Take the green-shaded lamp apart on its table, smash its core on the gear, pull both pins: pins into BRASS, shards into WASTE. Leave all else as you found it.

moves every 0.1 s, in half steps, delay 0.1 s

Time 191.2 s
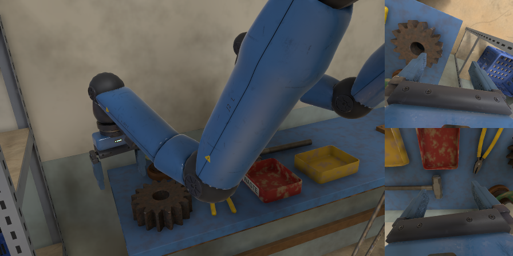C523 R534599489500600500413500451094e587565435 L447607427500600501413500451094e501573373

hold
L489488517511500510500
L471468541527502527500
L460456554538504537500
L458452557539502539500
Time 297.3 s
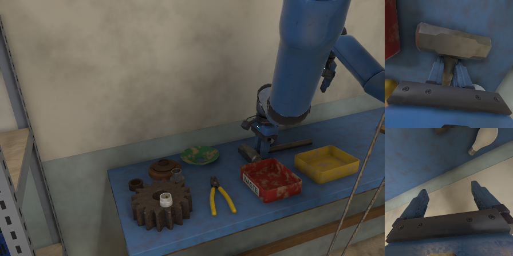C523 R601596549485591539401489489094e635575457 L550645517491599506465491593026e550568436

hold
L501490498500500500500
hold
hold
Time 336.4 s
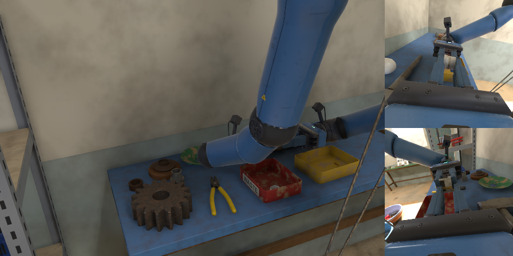C523 R559615484406500467467500594023e638564446 L558612483594500535535500406023e535565406

R499500488
R499498488
R499498488
R498500490500498500476
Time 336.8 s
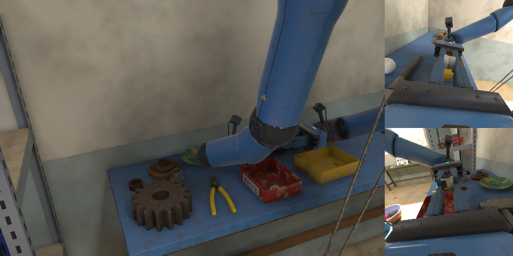C523 R559615482405500468468499595024e639565444 L558612483594500534534500406023e535565406

hold
hold
hold
hold
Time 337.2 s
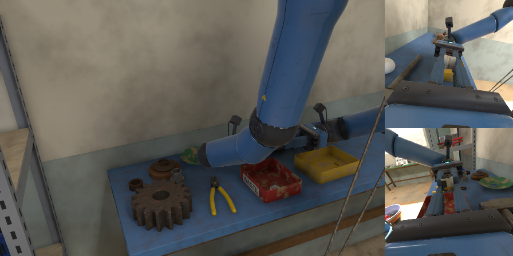C523 R559615482405500468468499595024e639565443 L558612482594500534534499406023e535565406

hold
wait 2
R498500481
R501500471
R501500462
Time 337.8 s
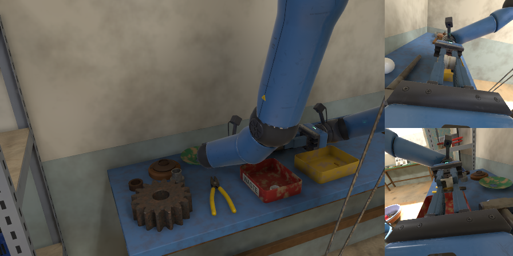C523 R559615482405500469469499595021e639565442 L558612482594500534534499406023e535565406

R501500458
R503500454
R504500451
R504500451
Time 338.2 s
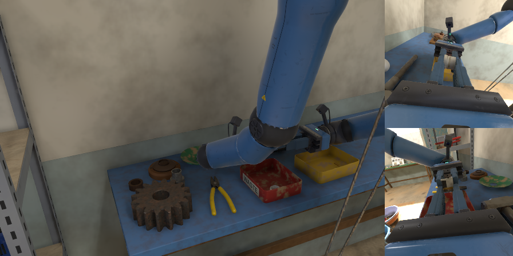C523 R560615479404501472472499596021e641567437 L559612479595499530530498405023e535565406

R507500450
hold
hold
hold
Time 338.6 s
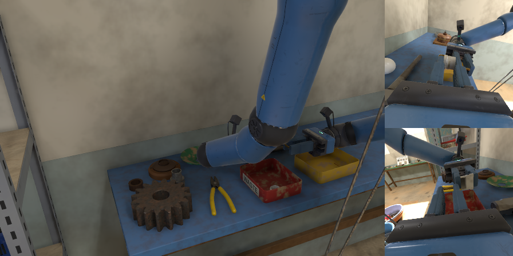C523 R561615473405500468468499595021e643567433 L558612483594500534534500406023e535565406

R525500508500500500500 L470480503500490500500
R552502517502500496500 L434460503500482500500
R545508518508500479500 L422454499500478500500
R524516510514500462500 L429458498500480500500
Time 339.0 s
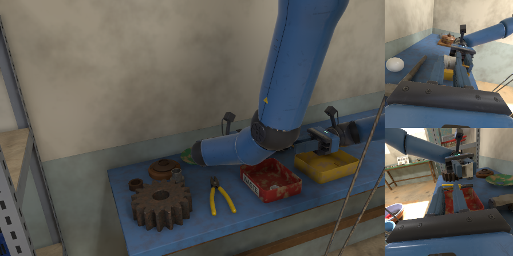C523 R567615475405501468468499595021e644567433 L551607483591501541541500409023e535566402

R518518509517500453500 L458474499501488498500
R518518509518500451500 L487492500501496498500
R519520512519500453500
R522520511519500453500
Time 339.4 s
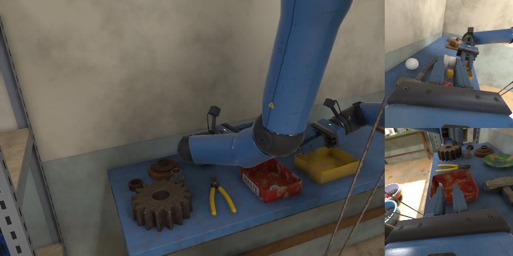C523 R572619477412536470467498594021e647568425 L541602483587500550550499413023e535566398

R522518511517500453500
R522516509517500453500
R524516510517498453500
R524516510517498453500
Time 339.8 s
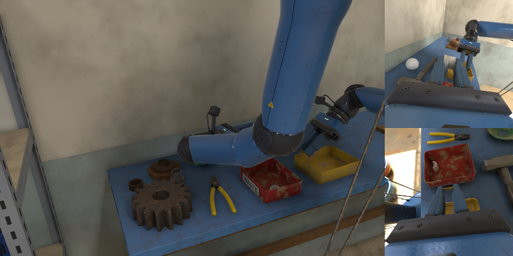C523 R577623479431568477466498594021e648568421 L541602483587500550550500413023e535566399

R523514512517498453500
R525514512517498453500
R527512513517498453500
R527510513517498453500
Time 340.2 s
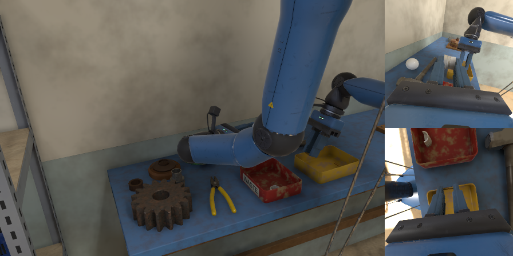C523 R582627482461591486464498593021e648568422 L541602483587500550550500413023e535566399

R528510512517498453500
R524508510516498454500
R515504505510500471500
R505500503
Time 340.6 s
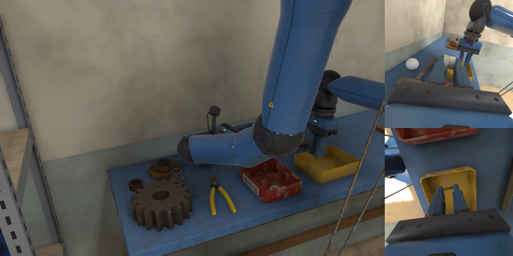C523 R588629484496600499462500593021e644568426 L541602483587500550550500413023e535566399

hold
hold
R499522497
R497546496
